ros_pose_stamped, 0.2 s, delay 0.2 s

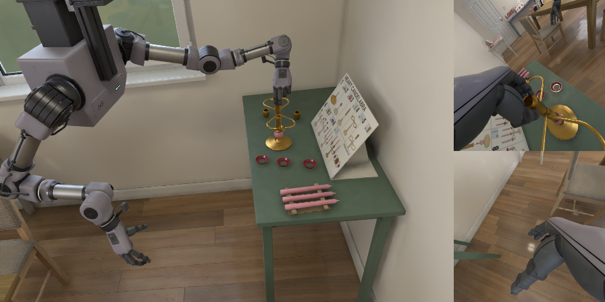R 242 -297 70, 36 55 -75, 26 -84 -48, 96, tips 15 -12 123, 26 105 124, 5 106 125, -16 106 122, -40 102 103. L 611 400 237, -1 0 -100, -8 100 0, 27, tips 15 -25 124, 22 -68 126, 5 -67 125, -12 -43 55, -28 -41 51. Base. Camera 785 -926 1033, -25 74 -62, 97 23 -10
right_pose: {position: {x: 0.2417, y: -0.2971, z: 0.0703}, orientation: {x: -0.934, y: -0.075, z: -0.214, w: 0.277}}
right_gripper: {position: 0.0960}
right_thumb: {thumb_x: 0.0150, thumb_y: -0.0121, thumb_z: 0.1231}
right_index: {index_x: 0.0259, index_y: 0.1055, index_z: 0.1244}
right_middle: {middle_x: 0.0050, middle_y: 0.1064, middle_z: 0.1253}
right_ring: {ring_x: -0.0161, ring_y: 0.1062, ring_z: 0.1217}
right_little: {little_x: -0.0397, little_y: 0.1020, little_z: 0.1032}
left_pose: {position: {x: 0.6112, y: 0.3997, z: 0.2371}, orientation: {x: 0.040, y: -0.999, z: 0.001, w: 0.003}}
left_gripper: {position: 0.0274}
left_thumb: {thumb_x: 0.0152, thumb_y: -0.0247, thumb_z: 0.1240}
left_index: {index_x: 0.0223, index_y: -0.0676, index_z: 0.1255}
left_middle: {middle_x: 0.0050, middle_y: -0.0667, middle_z: 0.1250}
left_ring: {ring_x: -0.0118, ring_y: -0.0427, ring_z: 0.0555}
left_little: {little_x: -0.0278, little_y: -0.0406, little_z: 0.0511}
base: {forward: 0.0000, left: 0.0000, turn_left: 0.000}

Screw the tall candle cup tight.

right_pose: {position: {x: 0.2420, y: -0.2968, z: 0.0701}, orientation: {x: -0.934, y: -0.075, z: -0.215, w: 0.277}}
right_thumb: {thumb_x: 0.0150, thumb_y: -0.0120, thumb_z: 0.1231}
right_index: {index_x: 0.0259, index_y: 0.1054, index_z: 0.1244}
right_ring: {ring_x: -0.0161, ring_y: 0.1062, ring_z: 0.1218}
left_pose: {position: {x: 0.6110, y: 0.3998, z: 0.2340}, orientation: {x: 0.047, y: -0.999, z: -0.003, w: 0.006}}
left_gripper: {position: 0.0149}
left_thumb: {thumb_x: 0.0151, thumb_y: -0.0251, thumb_z: 0.1240}
left_ring: {ring_x: -0.0116, ring_y: -0.0424, ring_z: 0.0557}
left_little: {little_x: -0.0276, little_y: -0.0407, little_z: 0.0511}
